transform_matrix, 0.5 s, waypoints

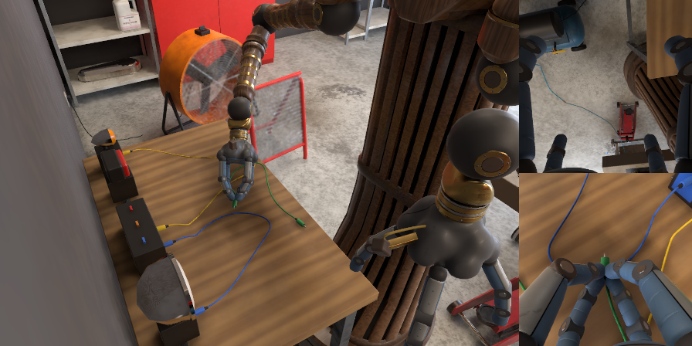R 429 -261 59, 47 55 -69, 21 -83 -52, 6, tips 0 -13 177, 12 -1 177, 2 12 178, -13 -2 177. L 467 384 356, -1 0 -100, 46 -89 0, 195, tips 0 110 179, 110 0 179, 0 -110 179, -110 0 179. Camera 890 531 898, -44 -63 -63, -81 58 -1
right matrix: 0.858 0.210 0.468 0.429 -0.097 -0.830 0.549 -0.261 0.504 -0.517 -0.692 0.059; gripper: 0.006; thumb: 0.000 -0.013 0.177; index: 0.012 -0.001 0.177; middle: 0.002 0.012 0.178; ring: -0.013 -0.002 0.177
left matrix: 0.887 0.461 -0.005 0.467 0.461 -0.887 0.001 0.384 -0.004 -0.004 -1.000 0.356; gripper: 0.195; thumb: 0.000 0.110 0.179; index: 0.110 0.000 0.179; middle: 0.000 -0.110 0.179; ring: -0.110 0.000 0.179

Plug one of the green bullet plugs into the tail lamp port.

right matrix: 0.764 -0.115 0.635 0.477 -0.406 -0.851 0.333 -0.363 0.502 -0.512 -0.697 0.060; gripper: 0.000; thumb: 0.000 -0.011 0.176; index: 0.008 0.000 0.175; middle: 0.000 0.006 0.174; ring: -0.008 0.000 0.175
left matrix: 0.888 0.461 -0.006 0.468 0.461 -0.888 0.001 0.384 -0.005 -0.003 -1.000 0.355
